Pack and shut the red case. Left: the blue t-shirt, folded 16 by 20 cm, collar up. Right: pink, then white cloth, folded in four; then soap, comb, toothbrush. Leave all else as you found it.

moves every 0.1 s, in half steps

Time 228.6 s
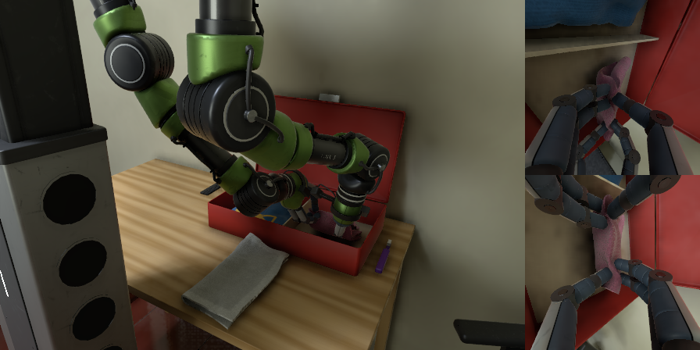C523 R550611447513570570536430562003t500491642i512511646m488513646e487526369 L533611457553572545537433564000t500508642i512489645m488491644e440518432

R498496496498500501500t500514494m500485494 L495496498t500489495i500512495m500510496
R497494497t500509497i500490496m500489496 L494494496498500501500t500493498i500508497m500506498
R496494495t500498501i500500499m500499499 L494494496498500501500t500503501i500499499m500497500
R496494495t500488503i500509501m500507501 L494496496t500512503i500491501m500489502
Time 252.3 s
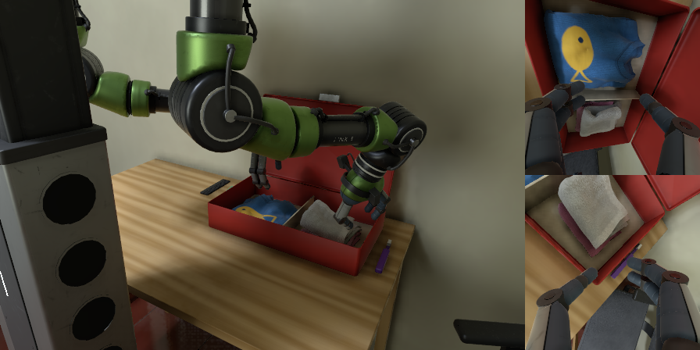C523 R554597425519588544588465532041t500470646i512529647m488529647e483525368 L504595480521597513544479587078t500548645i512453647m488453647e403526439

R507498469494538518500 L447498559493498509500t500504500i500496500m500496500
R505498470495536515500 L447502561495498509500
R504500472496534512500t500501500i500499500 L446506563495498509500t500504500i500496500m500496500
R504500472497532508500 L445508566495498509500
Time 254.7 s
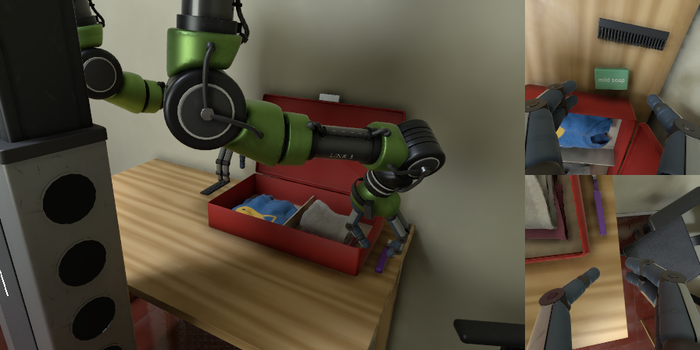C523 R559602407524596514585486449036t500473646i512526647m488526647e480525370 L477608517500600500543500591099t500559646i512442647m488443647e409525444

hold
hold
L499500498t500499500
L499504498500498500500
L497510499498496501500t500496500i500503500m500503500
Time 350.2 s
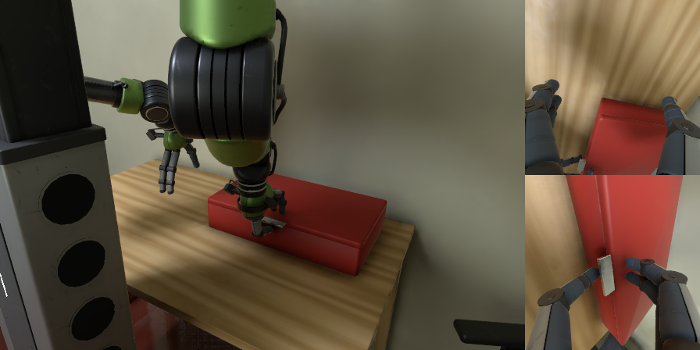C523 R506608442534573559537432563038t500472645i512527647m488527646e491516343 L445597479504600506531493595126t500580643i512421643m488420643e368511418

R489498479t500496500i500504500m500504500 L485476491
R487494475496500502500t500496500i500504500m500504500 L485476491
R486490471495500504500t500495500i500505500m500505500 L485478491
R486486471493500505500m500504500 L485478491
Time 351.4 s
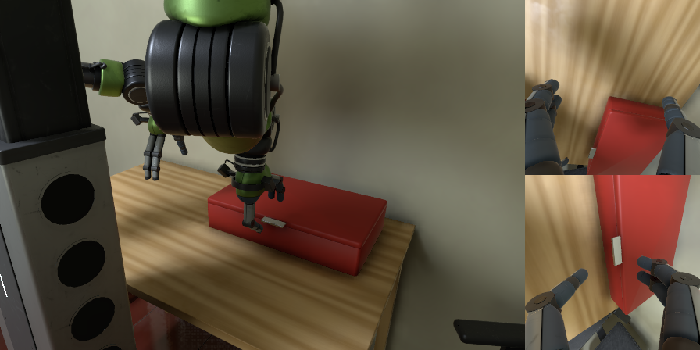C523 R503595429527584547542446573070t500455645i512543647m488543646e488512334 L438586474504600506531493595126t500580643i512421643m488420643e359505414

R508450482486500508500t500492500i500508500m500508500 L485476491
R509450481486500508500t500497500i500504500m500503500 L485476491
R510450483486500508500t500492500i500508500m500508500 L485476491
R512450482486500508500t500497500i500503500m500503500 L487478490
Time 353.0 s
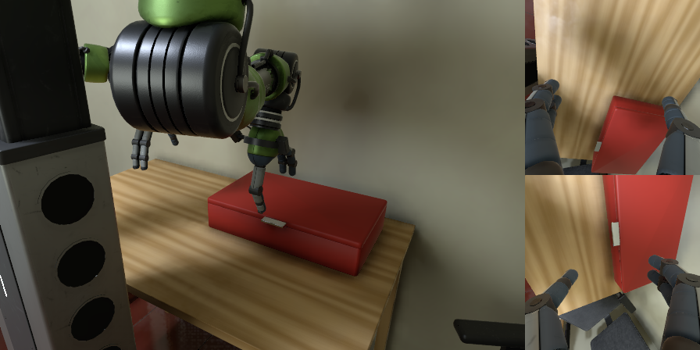C523 R506578423519593533547462580100t500441645i512558647m488558647e482512336 L433578471504600506531493595126t500580643i512421643m488420643e353500412

hold
hold
hold
hold
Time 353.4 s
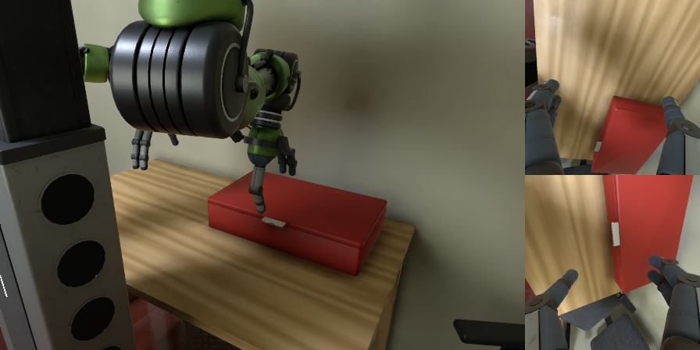C523 R506578423519593533547462580100t500441645i512558647m488558647e482512336 L433578471504600506531493595126t500580643i512421643m488420643e353500412

done
